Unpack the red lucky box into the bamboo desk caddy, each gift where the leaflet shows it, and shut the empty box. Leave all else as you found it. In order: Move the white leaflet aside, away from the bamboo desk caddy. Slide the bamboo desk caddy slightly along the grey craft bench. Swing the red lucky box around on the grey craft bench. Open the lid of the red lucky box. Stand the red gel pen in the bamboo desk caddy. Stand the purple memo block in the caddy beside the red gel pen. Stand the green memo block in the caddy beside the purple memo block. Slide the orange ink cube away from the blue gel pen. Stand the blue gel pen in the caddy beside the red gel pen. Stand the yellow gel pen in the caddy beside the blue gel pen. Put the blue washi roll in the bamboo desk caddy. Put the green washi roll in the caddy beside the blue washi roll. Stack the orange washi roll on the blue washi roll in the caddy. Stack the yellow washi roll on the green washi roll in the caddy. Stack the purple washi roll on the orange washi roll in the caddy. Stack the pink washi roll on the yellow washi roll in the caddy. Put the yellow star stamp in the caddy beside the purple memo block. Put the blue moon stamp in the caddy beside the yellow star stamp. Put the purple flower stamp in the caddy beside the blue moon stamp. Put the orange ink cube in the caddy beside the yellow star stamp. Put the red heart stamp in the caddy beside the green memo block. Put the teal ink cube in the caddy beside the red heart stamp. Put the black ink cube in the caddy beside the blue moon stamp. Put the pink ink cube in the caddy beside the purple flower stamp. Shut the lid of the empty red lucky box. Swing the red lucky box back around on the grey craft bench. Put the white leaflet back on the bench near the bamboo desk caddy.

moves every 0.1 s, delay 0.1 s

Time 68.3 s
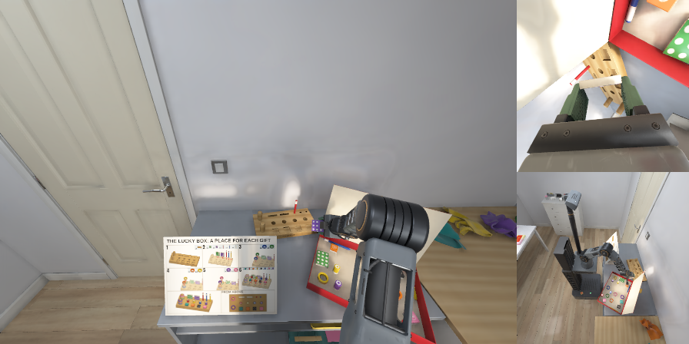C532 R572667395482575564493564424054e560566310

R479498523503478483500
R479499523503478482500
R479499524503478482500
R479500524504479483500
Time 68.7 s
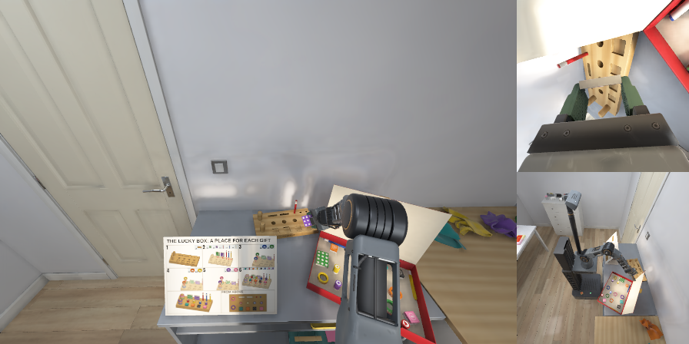C532 R563666404481577561535563431054e555569315

R480501523504479483500
R480502523504479482500
R481502524504479482500
R481503524505479482500
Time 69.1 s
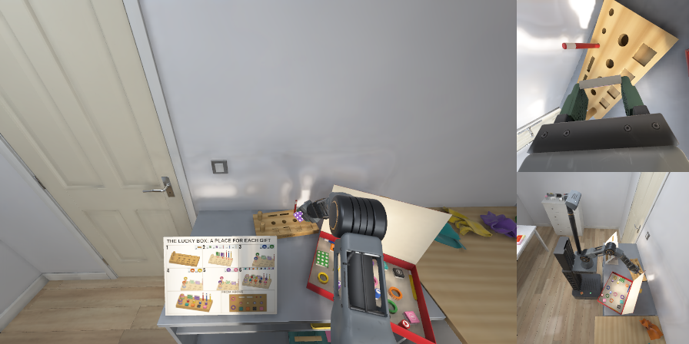C532 R554667415483579559570552452054e551574320

R481505523505479482500
R481505522505479481500
R481506522505480481500
R481508522506480482500
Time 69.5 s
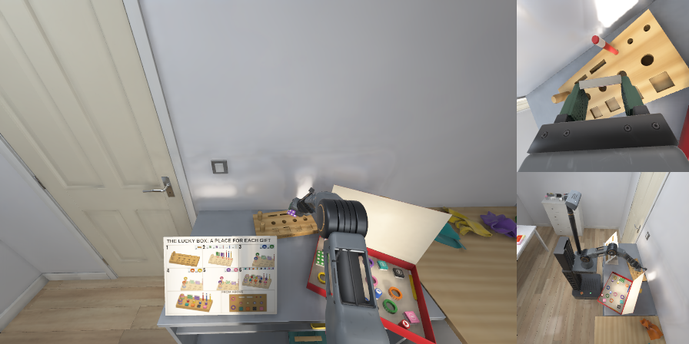C532 R545669426486579560595528485054e545583327

R482511521506481483500
R483513519505484484500
R488515513503489488500
R492515508502493493500
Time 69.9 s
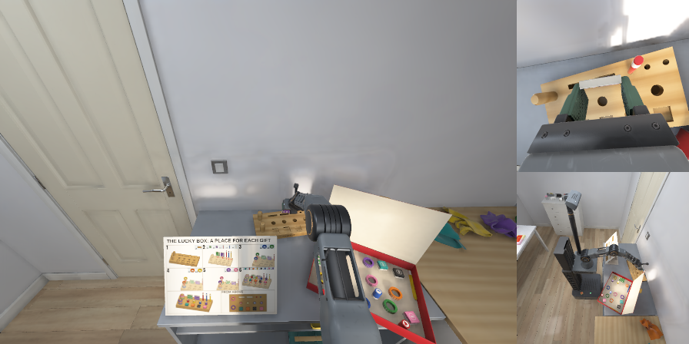C532 R537674434489577562599504512054e541592331

R497509503
R500503501501499499500
hold
hold
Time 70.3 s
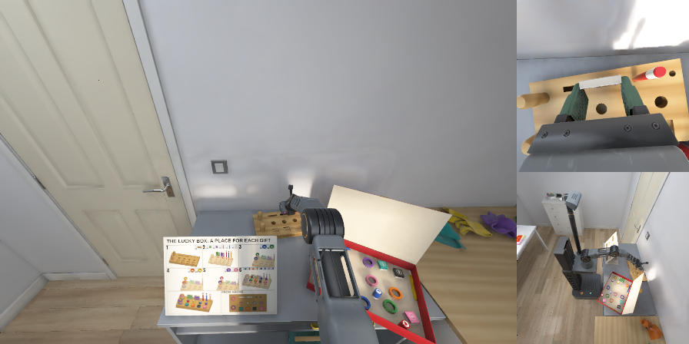C532 R536678436490577563599499517054e540594332

R500503500
R500506500500501501500
R500506500
R500504500
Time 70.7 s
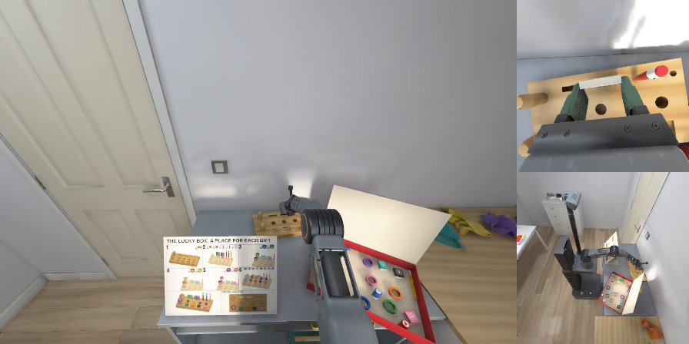C532 R536679436490577563599500516054e540595332

R500504500
R500504500
hold
hold
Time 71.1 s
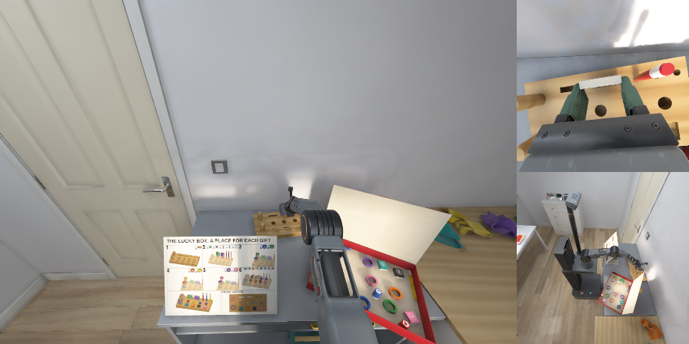C532 R536681436490577563599500516054e540597333

hold
R500505500
R500509500
R500511500
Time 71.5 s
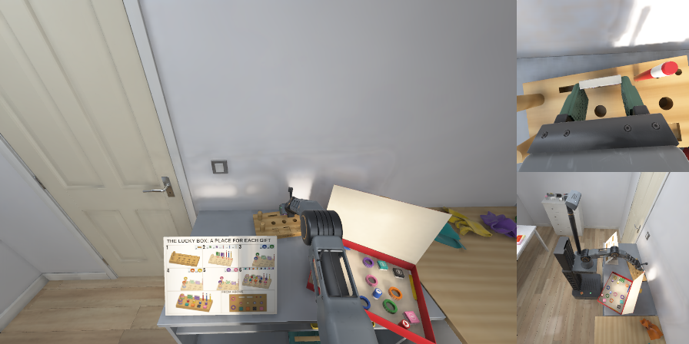C532 R536683435490577563599500516054e540598333

R500509500500500500510
R500506500500500500507
hold
hold
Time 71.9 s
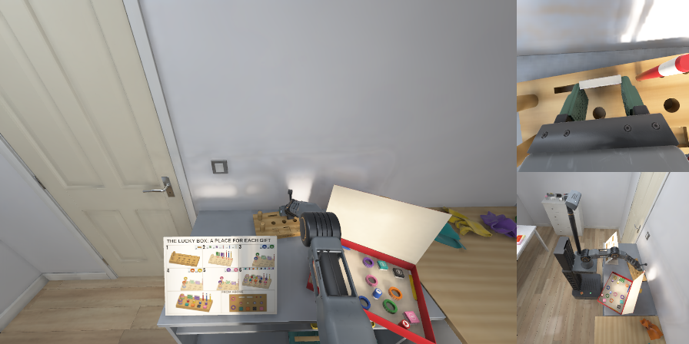C532 R536686436490577563599500516061e540600334

hold
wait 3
R500491500
R501481499500499500500
R503474495498498498500
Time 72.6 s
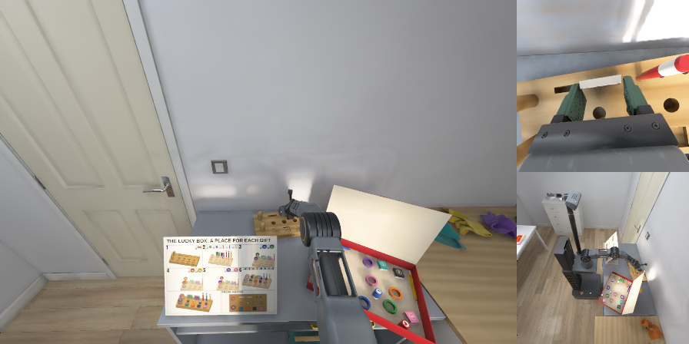C532 R536685435490577563599500516061e540599333

R507473489496495496525
R513479478493490493500
R519488467490486490500
R524496459488482489500
